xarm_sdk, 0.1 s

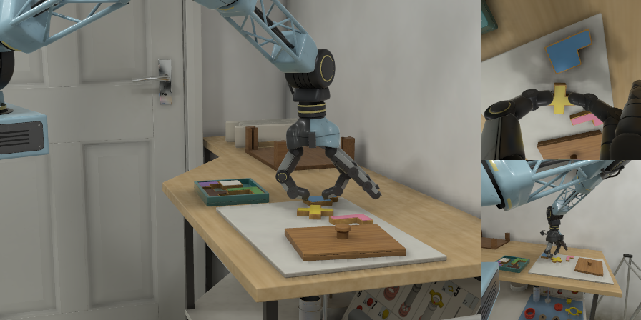R 682 -328 41, 5 -4 -100, 76 -65 6, 25, tips 0 -25 158, 30 125 157, 0 23 160, -30 125 157. Camera -337 -1555 438, 55 81 -19, 83 -56 -1
arm.set_servo_cartesian([681.6, -327.9, 40.7, 176.6, -0.1, 49.6])
arm.set_gripper_position(137)
arm.move_thumb(0.0, -25.1, 158.0)
arm.move_index(30.3, 124.5, 157.2)
arm.move_middle(0.0, 22.8, 159.9)
arm.move_ring(-30.3, 124.7, 156.8)

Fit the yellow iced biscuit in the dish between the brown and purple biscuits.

arm.set_servo_cartesian([682.2, -327.6, 28.5, 176.6, -0.1, 49.6])
arm.move_thumb(0.0, -25.7, 158.1)
arm.move_index(30.3, 124.0, 157.4)
arm.move_middle(0.0, 23.1, 159.8)
arm.move_ring(-30.3, 124.9, 156.6)
